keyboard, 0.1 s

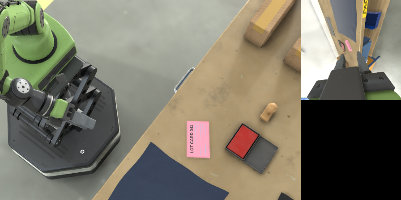R -152 1218 424, 80 57 -20, -52 82 26, 38. Camera 2208, 3 92 38, 100 -3 0

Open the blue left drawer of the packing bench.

> d16 f8 w1 k5 q3 j2
